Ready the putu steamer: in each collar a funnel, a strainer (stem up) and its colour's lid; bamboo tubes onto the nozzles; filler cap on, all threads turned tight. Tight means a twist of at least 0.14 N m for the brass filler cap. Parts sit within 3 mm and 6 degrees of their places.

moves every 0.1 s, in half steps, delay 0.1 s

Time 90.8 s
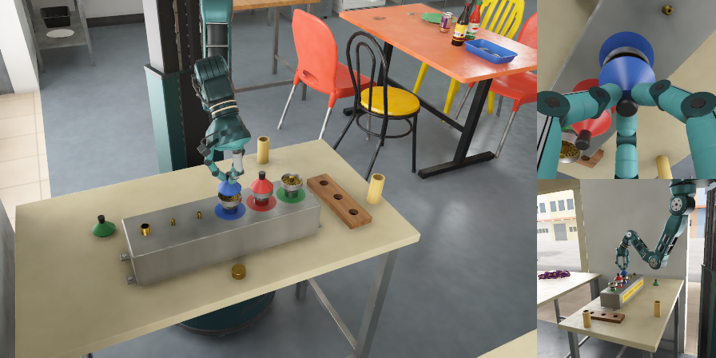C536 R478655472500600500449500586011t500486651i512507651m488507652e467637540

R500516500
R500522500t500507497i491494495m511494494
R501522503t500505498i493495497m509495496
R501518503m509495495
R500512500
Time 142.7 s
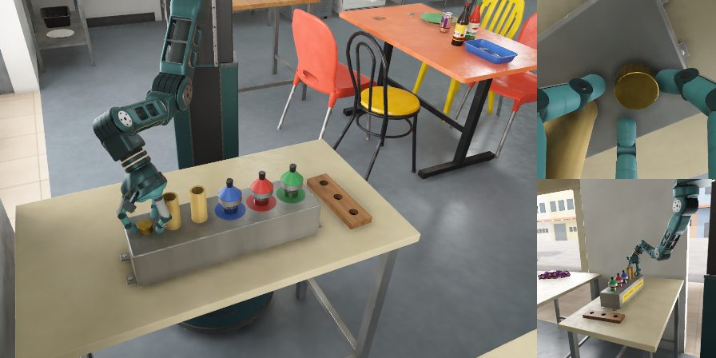C536 R432677455500600500419500559045t500471652i529517653m475515652e438629527

R465500485i497498499
R467500470t500501500i501500500
R472502462t500505499i502501501
R482502461t500508498
R503502464t500508498
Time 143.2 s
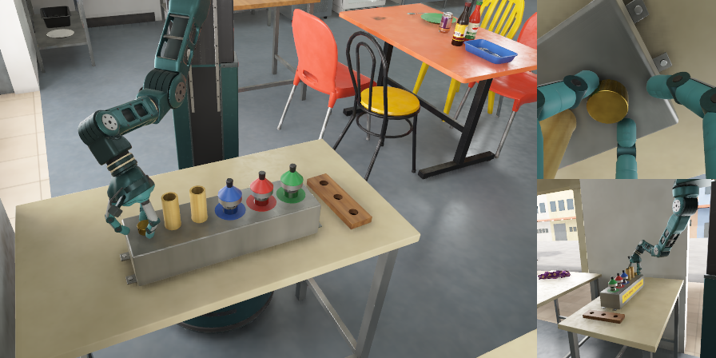C536 R426678450500600500419500558045t500466653i525514652m474515652e434625523

R523498470
R541498483t500500501
R551498494
R546500505t500498500m510494498
R536502518t500499500m511493498
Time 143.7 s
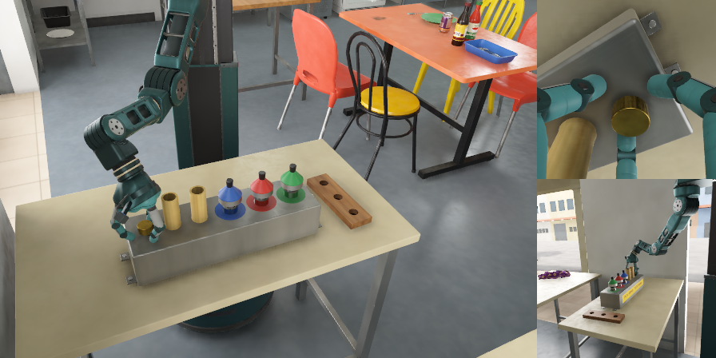C536 R432677446500600500419500558047t500471653i525515652m467519654e436622519

R518502532m509495498
R503500542m501499500
R485502543m498501500
R478502540i493496498
R470502526i490494498
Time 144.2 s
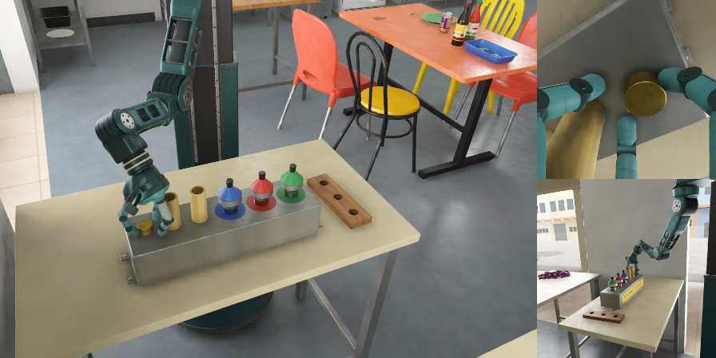C536 R434678453500600500419500558048t500470653i533519654m476514652e439628526

R465500507i490494498
R463500487i496498499
R466500472i501500500
R472502462
R483502459t500508498
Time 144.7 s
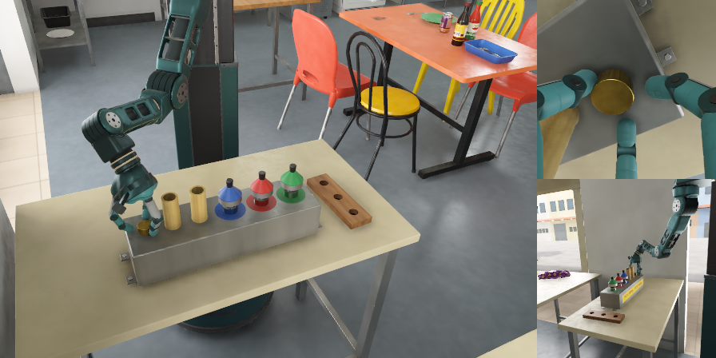C536 R427677452501600500419500558046t500463654i524514652m474515652e435627525

R503500464t500509497
R522498471t500504498
R541500483t500500501
R552500492t500498501
R555500506m508495499
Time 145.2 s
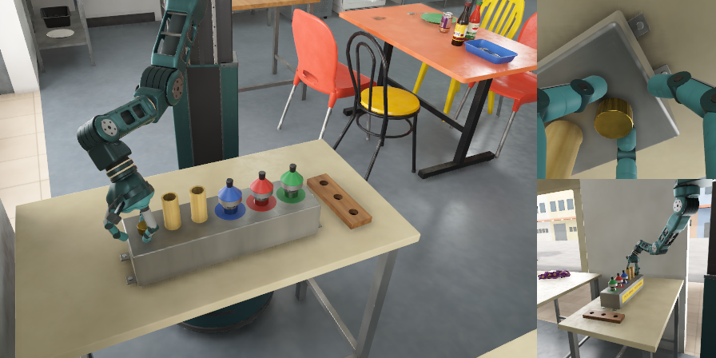C536 R429678446500600501419500558048t500472652i526515652m466520654e434621518

R538500514m511494498
R501498522m509495498
R467494522500494500500t500503500i498499500m503498499
R464496516500460500500t500505500i499500500m504498500
R484498507500430500500t500505500
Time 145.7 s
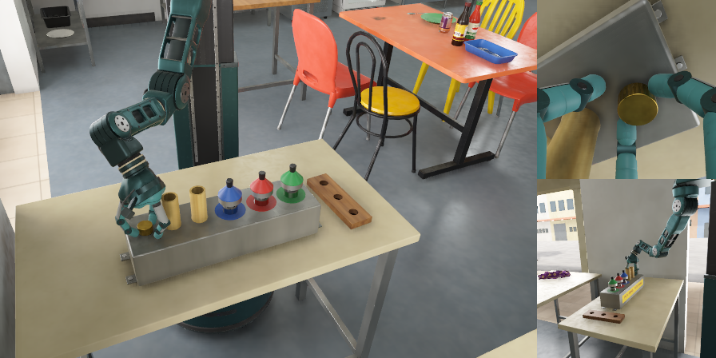C536 R431677450500600500417500555039t500472652i525515652m477513652e437625523

R498500499501442498500t500505500m503498501
R502502497501474498500t500505500m504498500
R503502499t500505500m499500500
Rt500508497i488493496m513493494
Rt500516491i476486488m525486485
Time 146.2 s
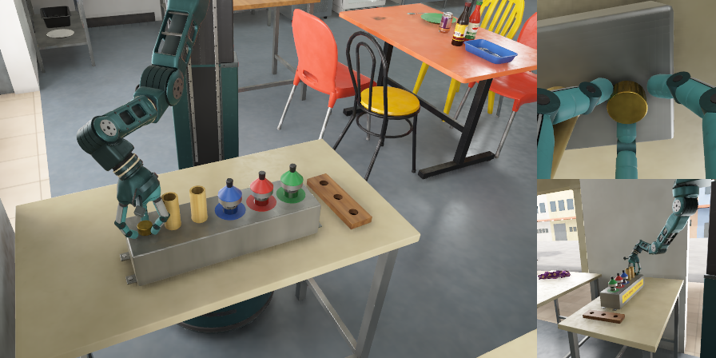C536 R431677450500600500403500525034t500478653i525514652m478513653e434620517

R498502499500506500500t500515492i479488489m523487487
R498500499500528500500t500513494i486492493m519489490
R498498499500552500500t500515492i483491491m523487487
R498498499500566500500t500518491i480489489m526485484
R500498500500570500500t500521489i477487486m529484481
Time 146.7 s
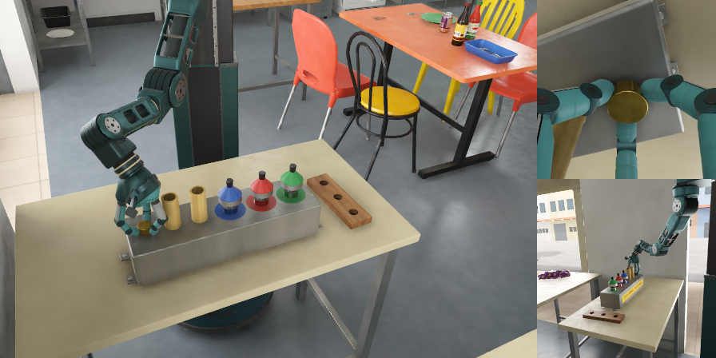C536 R431677450500600501412500548027t500479651i520511650m481511652e435623520

R500498500499570502500t500524487i474485483m531482478
R498498499499566502500t500526485i470483480m533481476
R499498497500544500500i470483480
R498500499500520500500i470483480
Rt500523486i468482478m533481475
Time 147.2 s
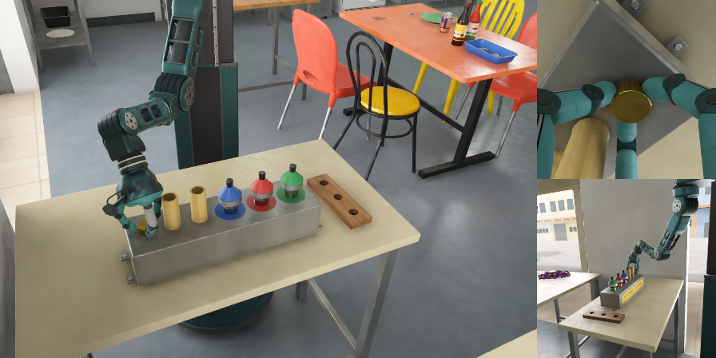C536 R431677450500600501444500583026t500482651i521512651m481511651e439629527

hold
Rt500517490i475486485m526485483
R496498502t500506497i491495496m510494495
R496496502t500499500i500500501m500500501
Rt500499500i501500500m499500500
Rt500499500i502501500m499500500
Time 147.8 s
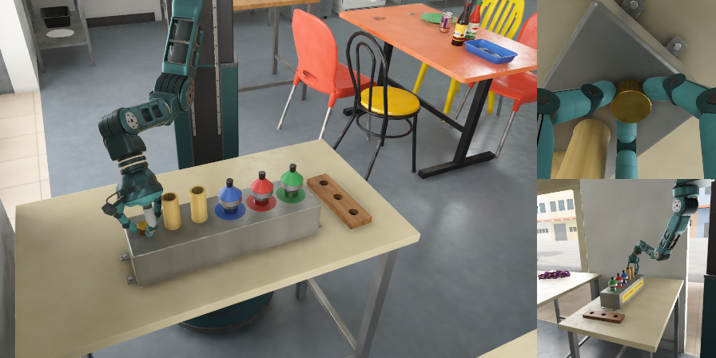C536 R431677450500600500445500583029t500480651i522513651m480512652e439630527

Rt500499500m499500499
R499498502i502501500
R499484502t500491500i507504501m493504500
R497468501t500482500i512507501m488507500
R494454501t500476500i516509501m484509501
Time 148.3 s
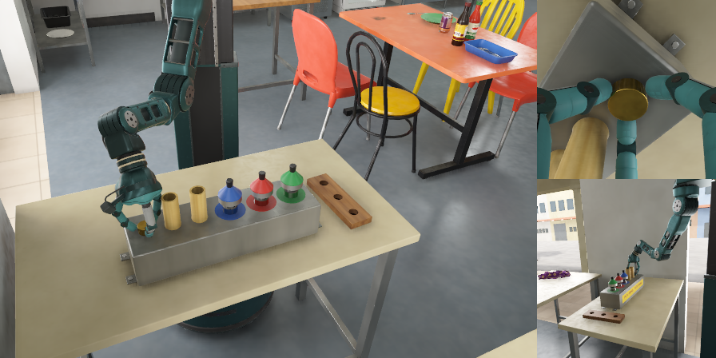C536 R431676450500600500446500584036t500476652i525514652m477513652e439630527

R489448503500498500500t500481500i515509500m485509500
R476452504500494500500t500490501i510506500
R462458505500492500500i504502500
R450466509
R444470510500500500500
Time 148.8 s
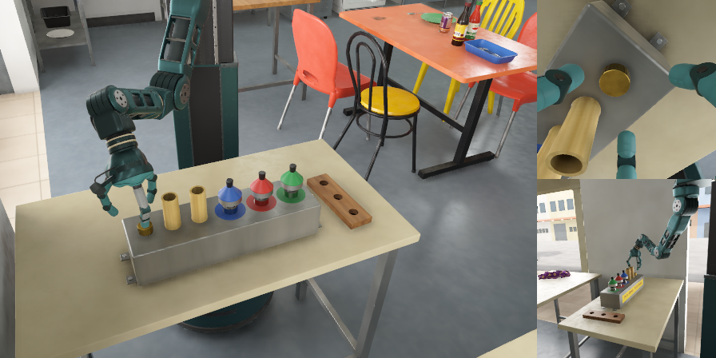C536 R426664451500600500443500582079t500452652i542524652m459524652e436627525

R444474510500504500500
R453478508500504500500
R461486509502504501500
R471490505502504501500
R482494503
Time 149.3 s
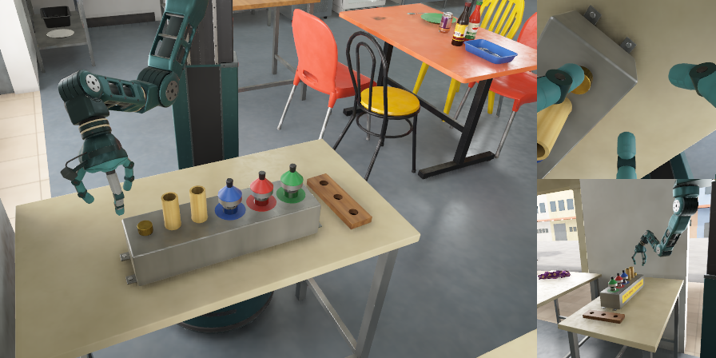C536 R413658454500600500445500583080t500452653i542524652m458524652e429624524

hold
hold
hold
hold
hold
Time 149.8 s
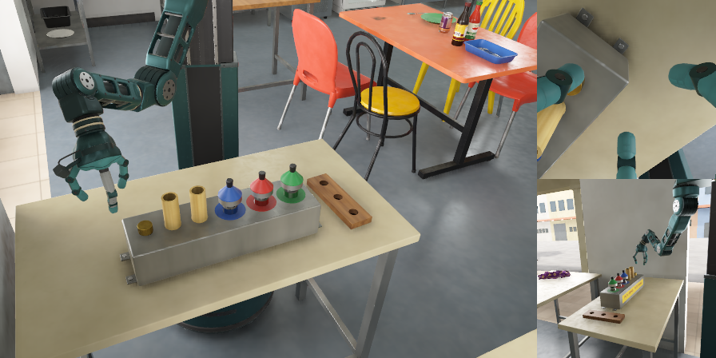C536 R411657454500600500445500584080t500452653i542524652m458524652e428624524

hold
hold
hold
hold
hold
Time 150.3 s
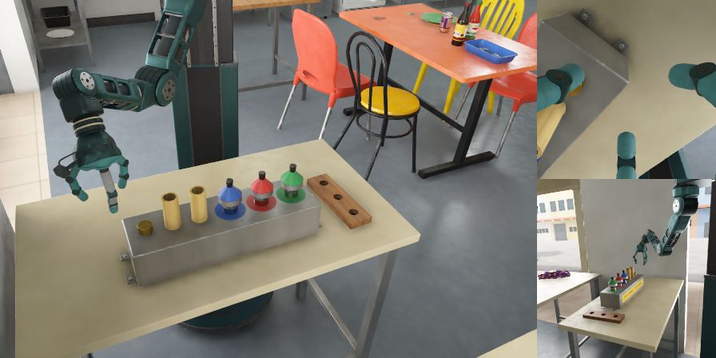C536 R411657454500600500445500584080t500452653i542524652m458524652e428624524

done
